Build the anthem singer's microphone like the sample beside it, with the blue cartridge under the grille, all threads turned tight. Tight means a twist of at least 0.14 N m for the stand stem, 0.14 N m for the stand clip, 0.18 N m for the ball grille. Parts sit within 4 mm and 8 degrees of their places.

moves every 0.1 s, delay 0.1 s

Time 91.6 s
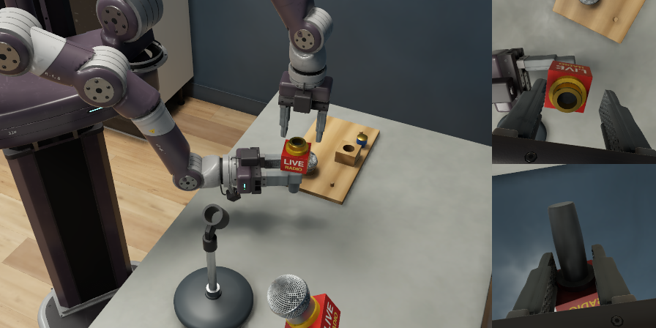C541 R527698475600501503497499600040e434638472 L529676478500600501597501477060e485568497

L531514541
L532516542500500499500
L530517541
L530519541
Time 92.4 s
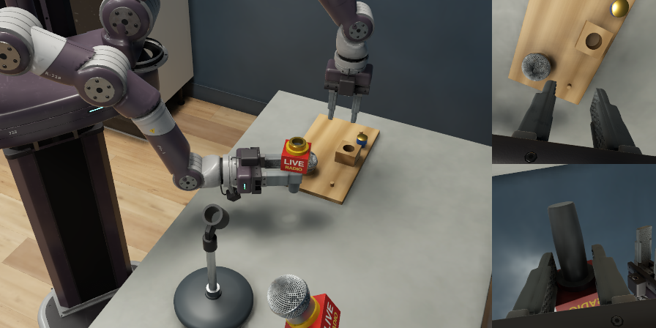C541 R528698475600501503497499600040e434638472 L556690512499600500597501477040e505585514

L528527538
L527529537
L524530532500500498500
L518530524
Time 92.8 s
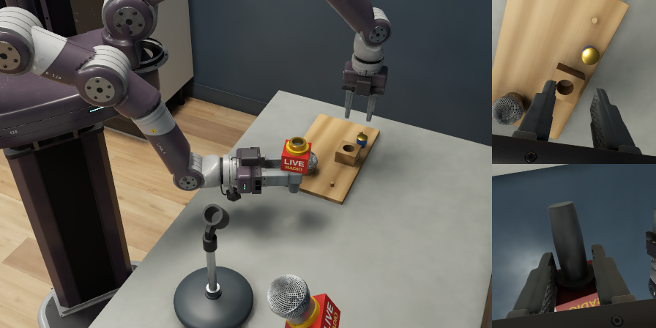C541 R528698476600501503497499600040e434638472 L569701528499600500597501477040e514601523

L510523515
L503511506
hold
L498498500
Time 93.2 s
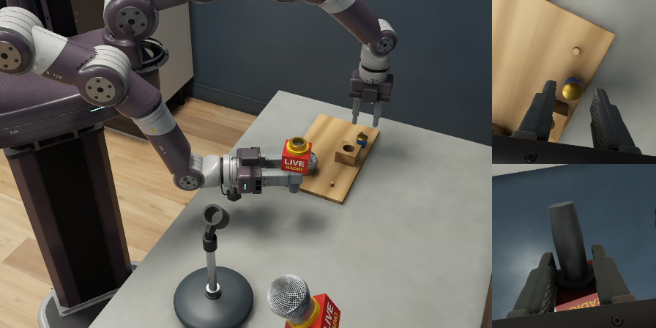C541 R528698476600501503497499600040e434638472 L574711535500600500597500477040e517613527

hold
hold
hold
L500499501
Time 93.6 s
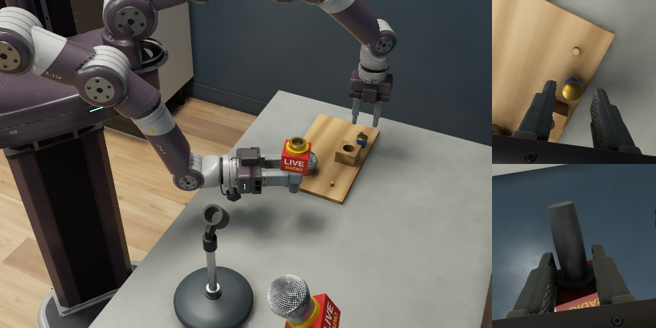C541 R528698476600501503497499600040e434638472 L574711535501600500597499477040e517613527

hold
hold
hold
L495511493
L493523486
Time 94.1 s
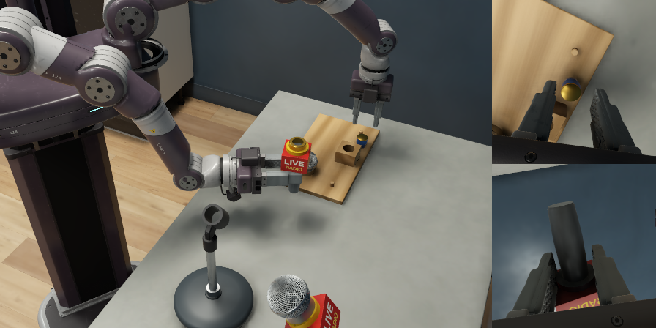C541 R528698475600501503497499600040e434638472 L575711535501600500597499477040e517614527

L495528489
L497526496
L498515500
hold
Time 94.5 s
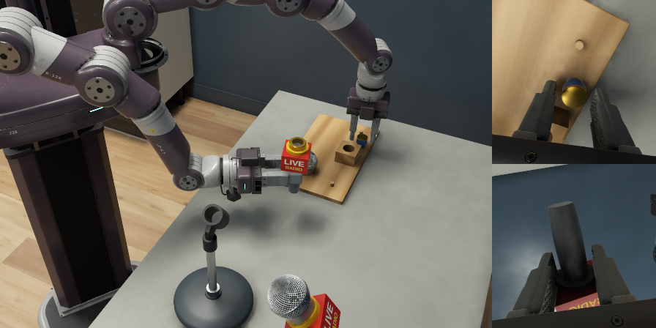C541 R528698475600501503497499600040e434638472 L573722531500600500597500477040e518621525

hold
L498498500
hold
hold
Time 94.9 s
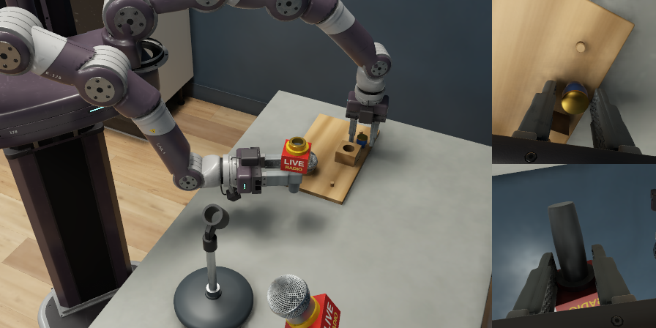C541 R528698475600501503497499600040e434638472 L573723531501600500597499477040e518622525

L499499501500499500482
hold
L498498500
hold
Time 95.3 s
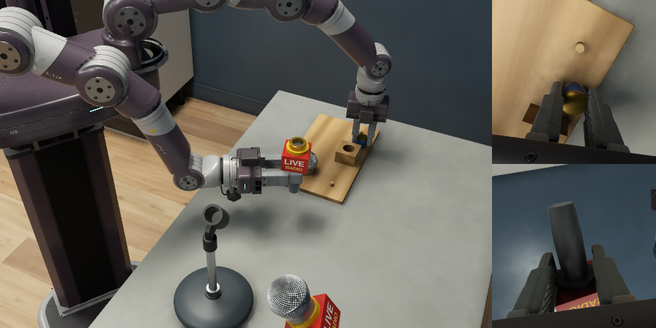C541 R528698476600501503497499600040e434638472 L573723531500600500598500478026e519623525

L497490499
L496476497
L491464490
L484459480
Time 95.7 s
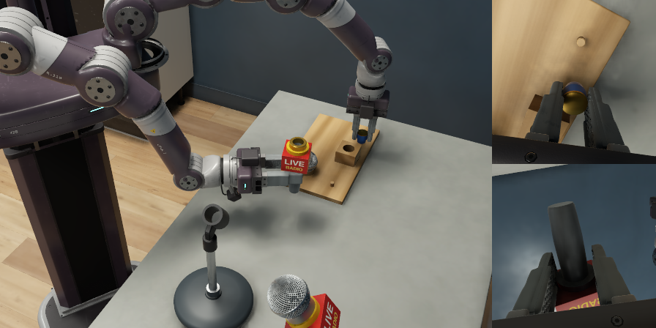C541 R528698476600501503497499600040e434638472 L573717530501600500598499478026e518618524

L478458472
L475460468
L474463466
L474464465
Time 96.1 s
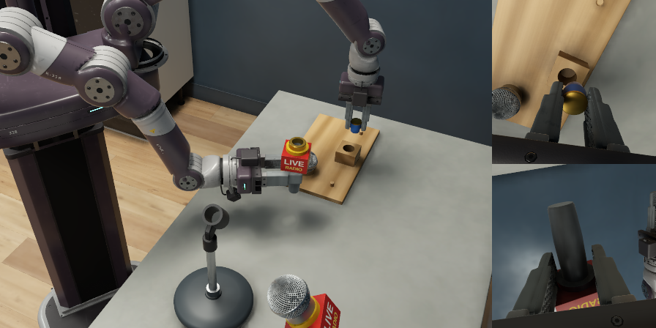C541 R528698475600501503497499600040e434638472 L564701518502600500598498478026e513599518

L473465465500501502500
L472467465
L472467463500500501500
L472468463
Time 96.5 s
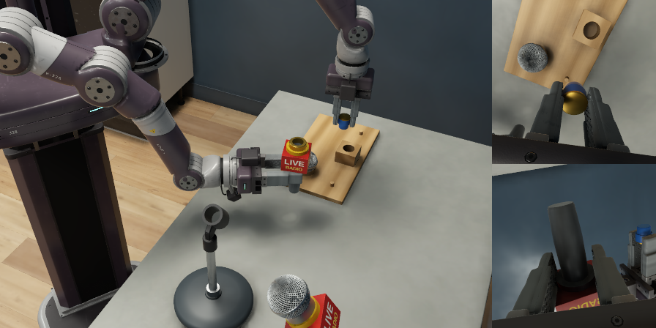C541 R528698475600501503497499600040e434638472 L553687503501600501597499477026e504583510

L471469463
L471470462
L471471461
L471472461
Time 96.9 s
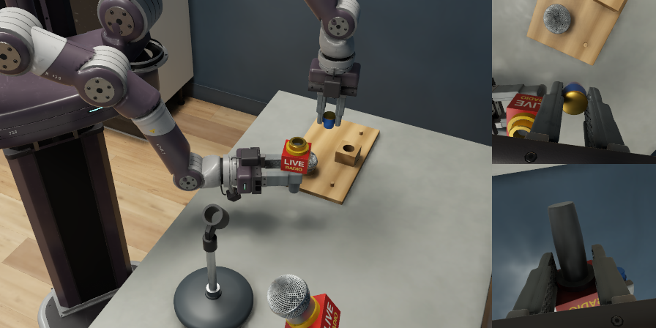C541 R528698475600501503497499600040e434638472 L542674487501600501598499478026e493572502

L473476464500500501500
L476483469
L483490479
L491495490
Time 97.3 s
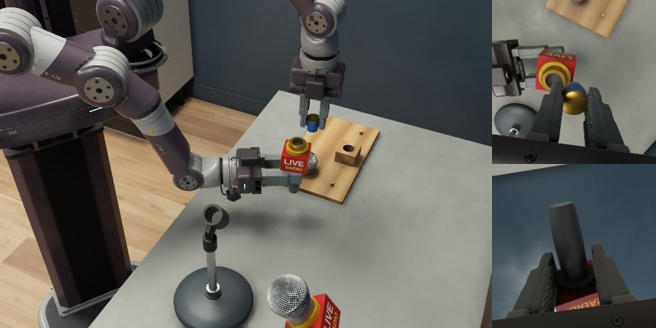C541 R528698475600501503497499600040e434638472 L532666473500600501598500478026e483566496

hold
hold
hold
L491506504499500500500
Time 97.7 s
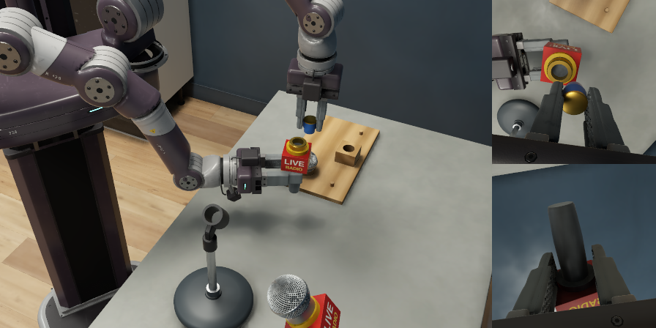C541 R528698476600501503497499600040e434638472 L531666472500600501598500478026e482565495

L484512507
L485514507498500500500
L491512505
L495511503
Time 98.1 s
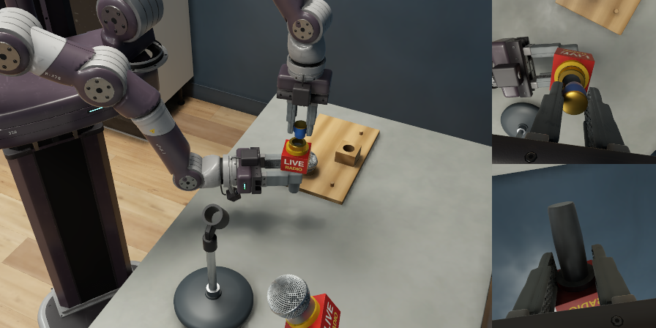C541 R528698475600501503497499600040e434638472 L527671474500600499598500478026e481565496

L497511501
L498510500
L498509500
L498505501
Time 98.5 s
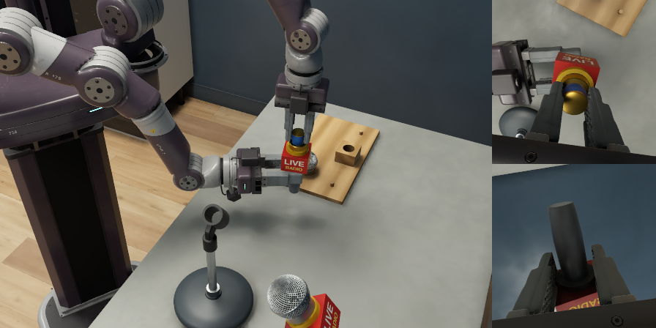C541 R528698475600501503497499600040e434638472 L526676474499600499598500478026e483568496

hold
hold
hold
L499499500500500500514
hold
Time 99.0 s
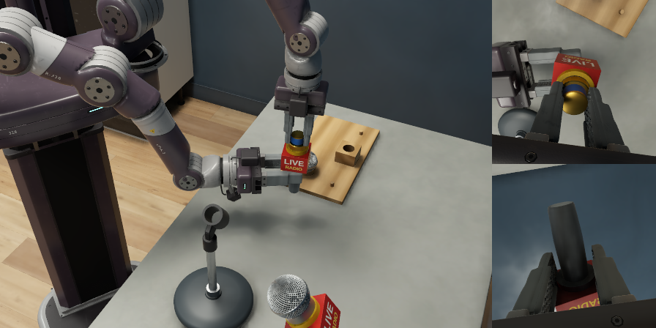C541 R528698476600501503497500600040e434638472 L526677474499600498598500478026e484568495

hold
hold
L498492501
L499482501500499500500
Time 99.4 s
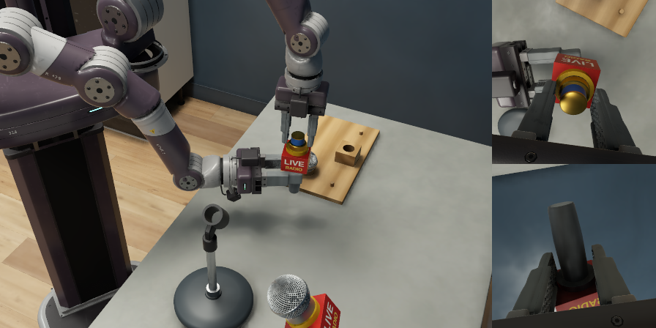C541 R528698475600501503497499600040e434638472 L526677474499600498597500478040e484568495

L500482508500495500500
L501492519500489500500
L504506530501481500500
L506519538501473500500
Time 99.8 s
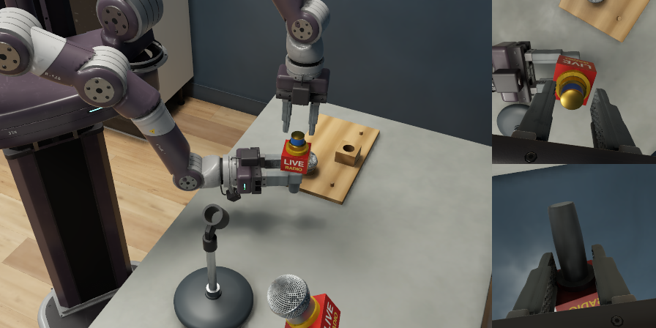C541 R528698475600501503497499600040e434638472 L527672478500600498599500486040e482565498

L506527540501467500526
L505531538501464500500
L504534536501463500500
L504536533501463499500
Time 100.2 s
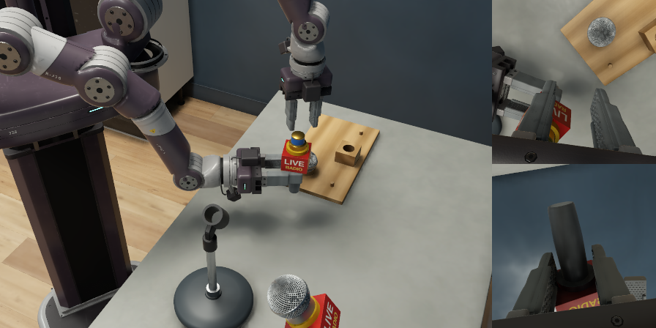C541 R528698476600501503497499600040e434638472 L530682494499600499595501530040e488570504

L503540530501463499500
L503543526501465499500
L502541519501470499500
L500537512501476499500
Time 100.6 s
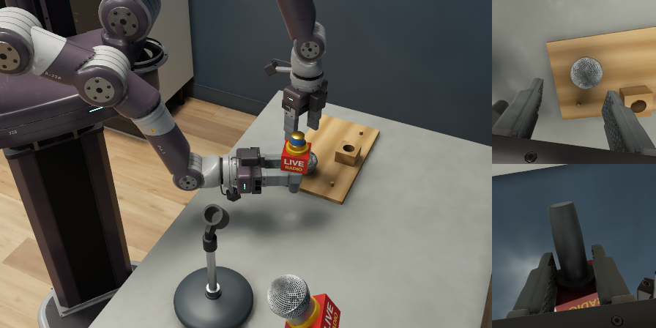C541 R528698476600501503497499600040e434638472 L532699506500600499567501574066e498581510

L499525505501485499500
L499511502
L498502500500498499500
L498499500
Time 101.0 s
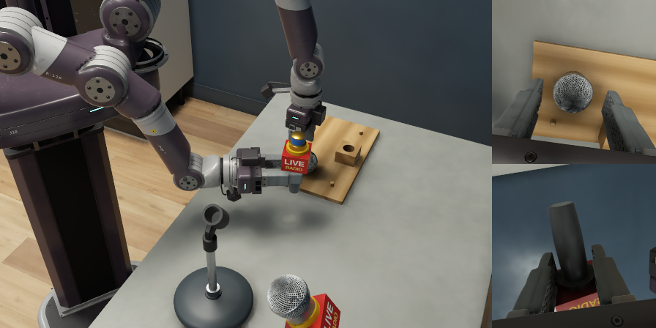C541 R528698475600501503497499600040e434638472 L533711510500600500547500588066e503590512

hold
L503506499
L509518496
L510526495
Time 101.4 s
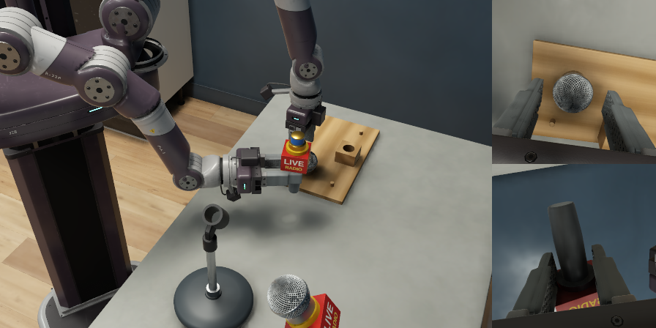C541 R528698476600501503497499600040e434638472 L533712509501600500546500589066e504591511

L505527497
L500520500
L498508501
hold
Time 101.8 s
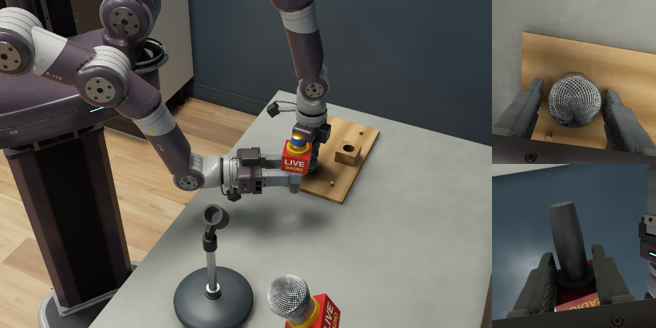C541 R528698475600501503497499600040e434638472 L537723508500600500547500589066e509601510

L498498500
hold
hold
L499499500500501500479
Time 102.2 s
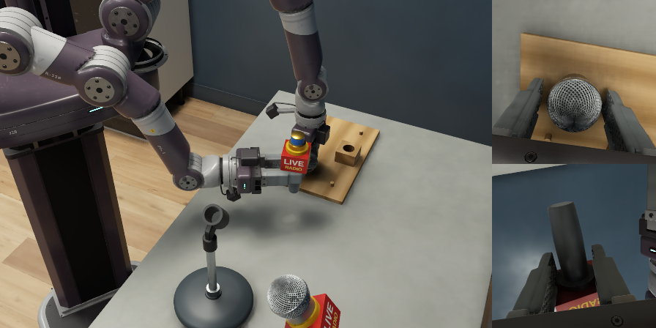C541 R528698475600501503497499600040e434638472 L536723508501600500547500589066e509601510

hold
hold
hold
L499496501500499499500
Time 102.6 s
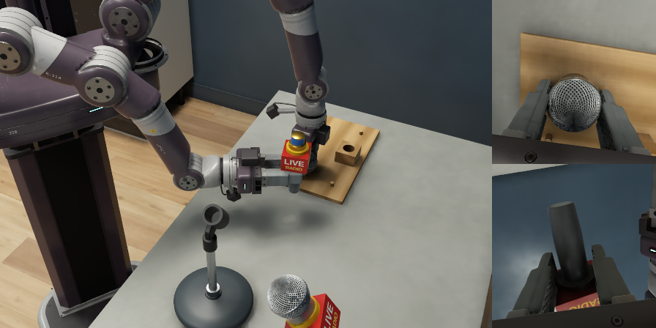C541 R528698475600501503497499600040e434638472 L536723508500600500547500588051e509601510

L499483500500495499493
L498468499500491500504
L496456496500483501500
L494450493500476501500
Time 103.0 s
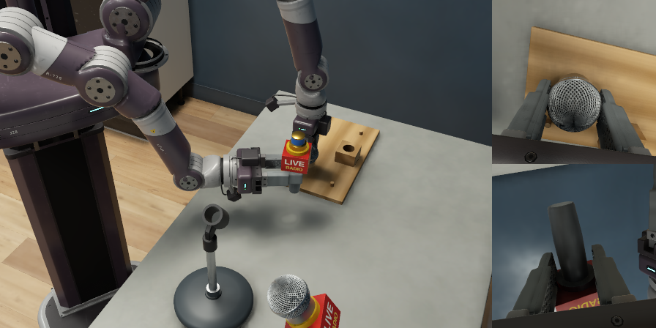C541 R528698475600501503497499600040e434638472 L536714508501600500538500592051e506596510

L493448490500471501500
L492449487500469501500
L490450483500467501500
L488451480500466501500
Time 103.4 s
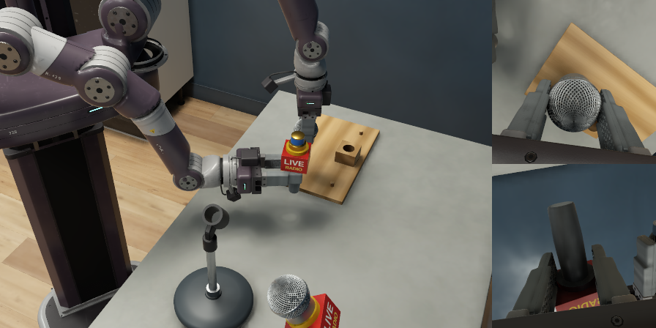C541 R528698475600501503497499600040e434638472 L533693503501600500497500600051e497579508

L486453477500466501500
L485454475500467501500
L484457474500470501500
L484460472500472501500
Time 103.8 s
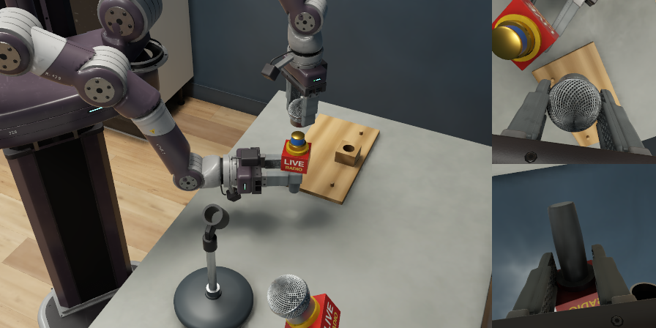C541 R528698475600501503497499600040e434638472 L528674493500600501450500587051e484566505

L485470474500477501500
L486481479499484501500
L491491488499492500500
L496496496500497500500
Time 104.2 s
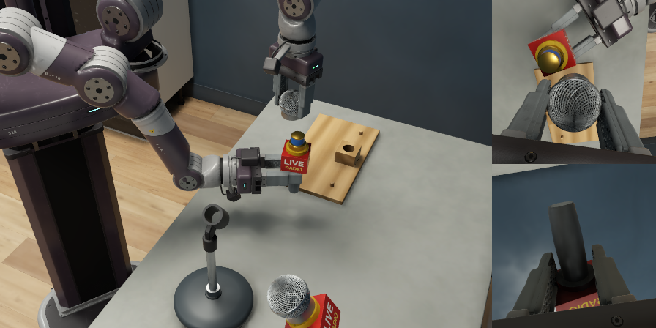C541 R528698475600501503497499600040e434638472 L523663483500600500428499569051e475560502

hold
L499499500
L499500498
L503503489
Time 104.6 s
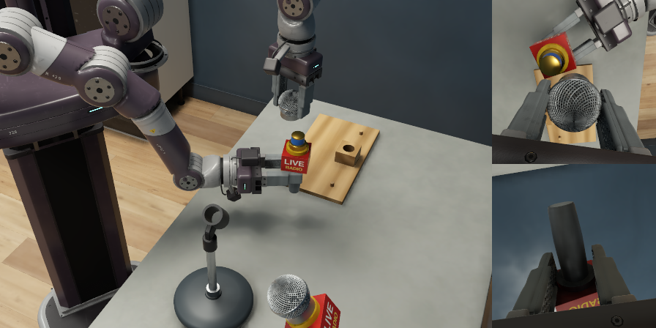C541 R528698476600501503497499600040e434638472 L522663483499600501427499568051e474560502

L507507480500500499500
L507512479
L505514485
L502515493499500499500
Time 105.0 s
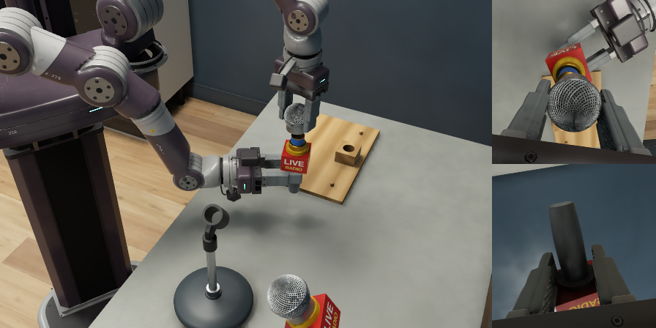C541 R528698475600501503497499600040e434638472 L525668475500600501427499568051e478563498

L499514499
L498514501
L498513501
L498508500
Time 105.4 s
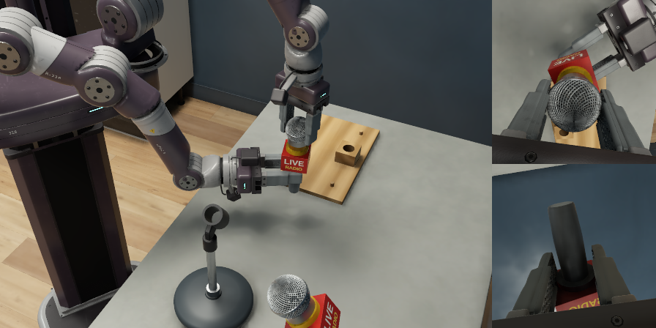C541 R528698476600501503497499600040e434638472 L526674474500600500427500568051e482567495

hold
L498499500
hold
hold
L499500501
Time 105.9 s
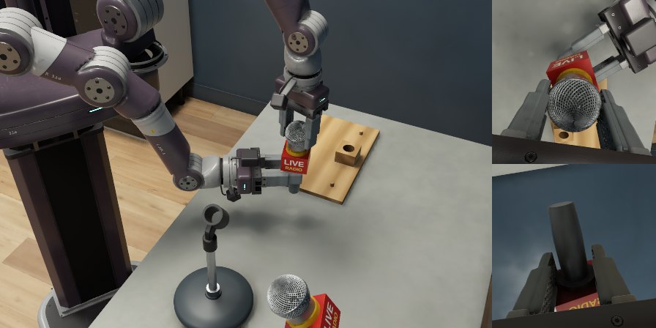C541 R528698475600501503497499600040e434638472 L526676474501600500427500568051e483568495

L499502500
L498503500
R499498500500500500500 L498498500
hold
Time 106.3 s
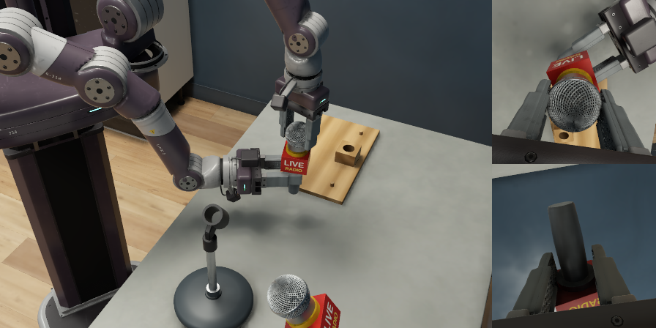C541 R528698475600501503497499600040e434638472 L526676474500600500427500568051e483568495

R498499501
L498499501
hold
hold
L498500500500525500500
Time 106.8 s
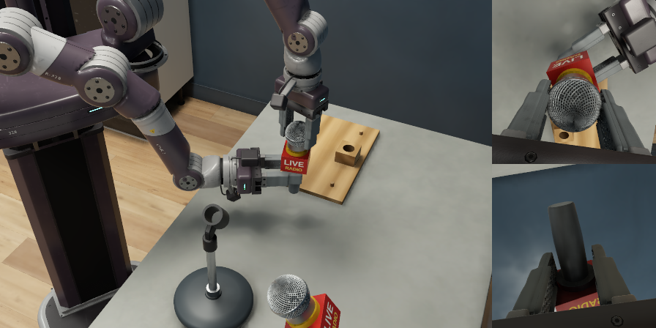C541 R528698476600501503497499600040e434638472 L526676474501600500427500568051e483568495

L498500500500549500500
L498500501500559500500
L499499501500560500500
L499499501500561500500
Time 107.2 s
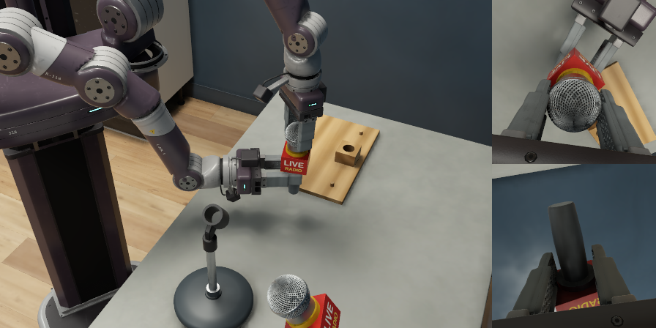C541 R528699475600502503497499600040e434638472 L526676474501600500475500597051e483568495

L499499501500561500500
L498500501500560500500
L498500501500560500500
L499499501500560500500
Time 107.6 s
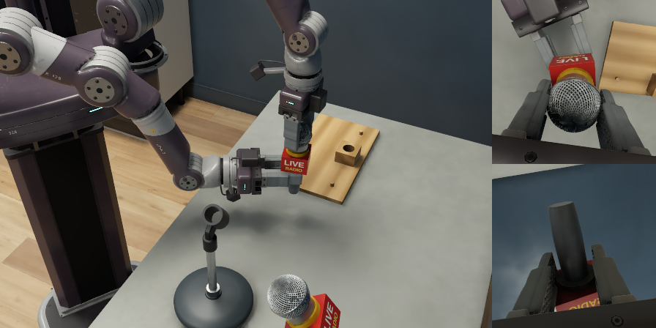C541 R528699476600502503497499600040e434638472 L526677474500600499559500581051e483568495

L499499501501560500500
L499499501501560499500
L499500500500561499500
L499500500500561500500
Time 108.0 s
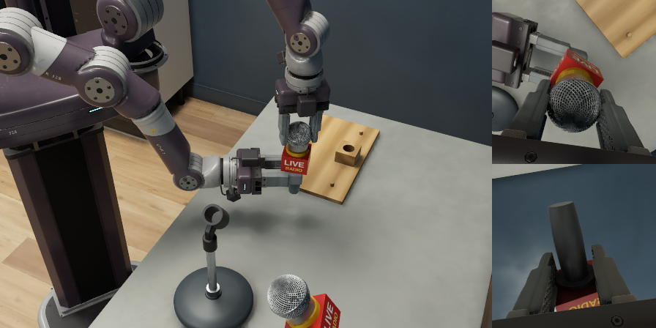C541 R528698476600502503497499600040e434638472 L526676474499600500600501505051e484568495

R498497500 L499499500500560500500
L499499500499560500500
L498500500499560500500
L498500500500560499500
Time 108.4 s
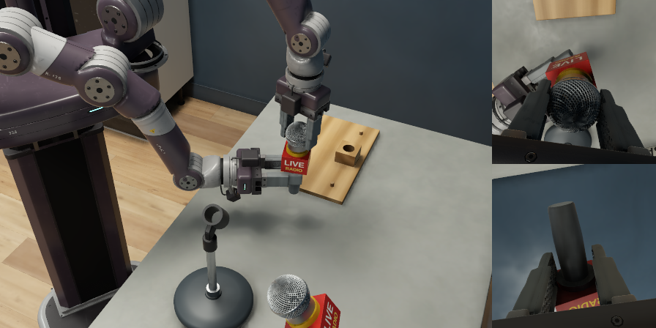C541 R528698475600502503497499600040e434638472 L526676474499600500567501426051e484568495

L498500500500556499500
L499499500500536500500
L498500501500514500500
L498500501
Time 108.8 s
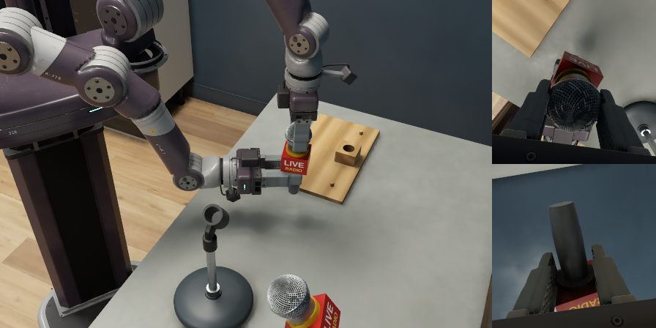C541 R528698475600502503497499600040e434638472 L526676474500600501500501400051e484568494

hold
L498500501500500500512
hold
hold
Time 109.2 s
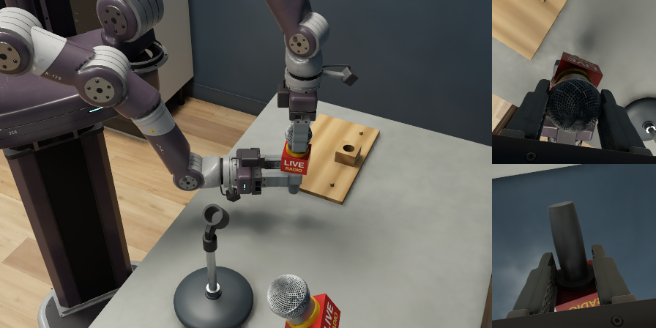C541 R528698475600501503497499600040e434638472 L526677474500600501497501400063e484568494

hold
L498498500500496500500
L498498500500476500500
L499499500500454500500
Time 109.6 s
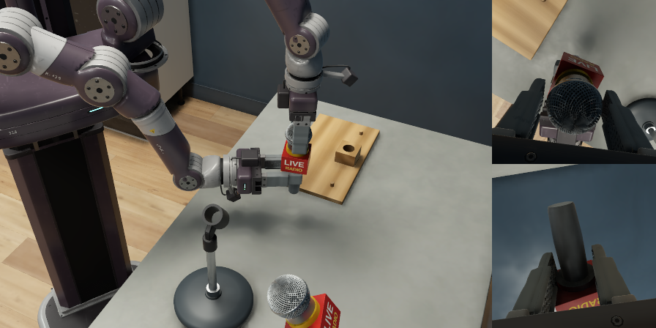C541 R528698475600501503497499600040e434638472 L526677474500600501499501400063e484568494

L499499501500443499500
L499499501500441499500
L498499501500441500500
L498499501500441500500
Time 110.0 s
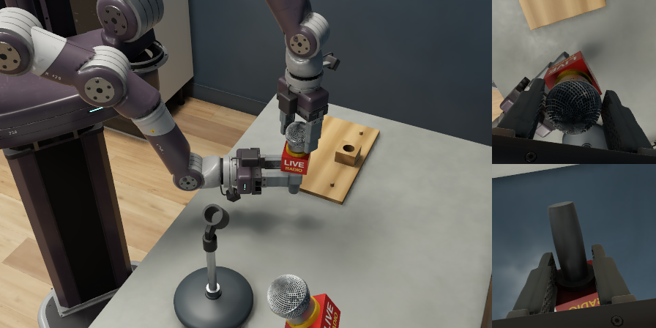C541 R528698475600502503497499600040e434638472 L527677474500600500568500427063e484568495

L498498501500440499500
L498498500500441499500
L498499500500442500500
L498499500500441500500
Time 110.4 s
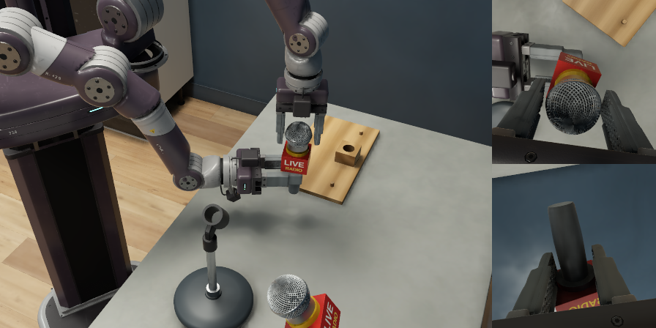C541 R528698475600502503497499600040e434638472 L526677474500600500600500504063e484568495

L498499501500441500500
L498499501500441500500
L498498500500441500500
L498498500500441499500
